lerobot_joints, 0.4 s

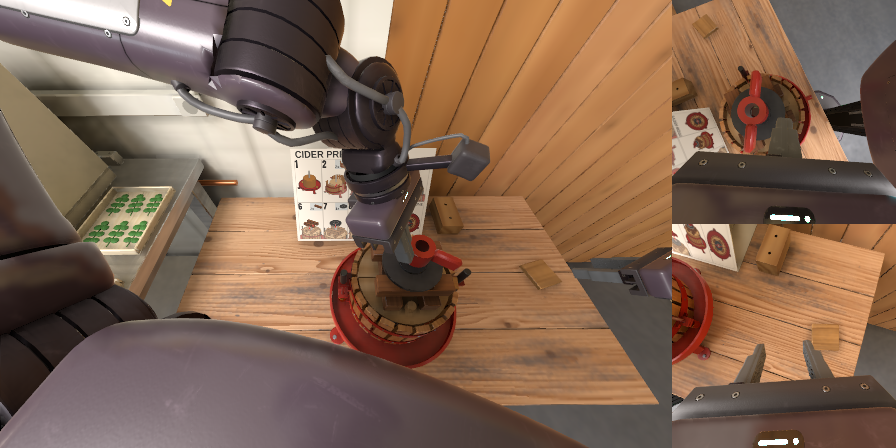R joints 126 94 -121 102 -70 14 -119, 469 -434 944, 38 32 -87, 64 -77 0, 50. L joints 141 36 -107 131 -39 38 -76, 301 -30 1092, -10 -44 -89, -98 22 0, 0. Torso joints 681. Base. Camera 124 19 1382, 56 17 -81, 29 -96 0
{"right_j1.pos": 126.2, "right_j2.pos": 94.3, "right_j3.pos": -121.3, "right_j4.pos": 101.8, "right_j5.pos": -69.7, "right_j6.pos": 13.7, "right_j7.pos": -118.9, "right_grip.pos": 45, "left_j1.pos": 140.6, "left_j2.pos": 36.1, "left_j3.pos": -106.5, "left_j4.pos": 130.5, "left_j5.pos": -39.4, "left_j6.pos": 38.4, "left_j7.pos": -76.2, "left_grip.pos": 0, "t1.pos": 681.0, "forward.pos": 0.0, "left.pos": 0.0, "turn_left.pos": 0.0}

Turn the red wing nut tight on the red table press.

{"right_j1.pos": 126.2, "right_j2.pos": 94.3, "right_j3.pos": -121.3, "right_j4.pos": 101.8, "right_j5.pos": -69.7, "right_j6.pos": 13.7, "right_j7.pos": -118.9, "right_grip.pos": 45, "left_j1.pos": 137.9, "left_j2.pos": 34.9, "left_j3.pos": -110.9, "left_j4.pos": 132.3, "left_j5.pos": -37.3, "left_j6.pos": 32.4, "left_j7.pos": -78.3, "left_grip.pos": 0, "t1.pos": 681.0, "forward.pos": 0.0, "left.pos": -0.1, "turn_left.pos": 0.0}
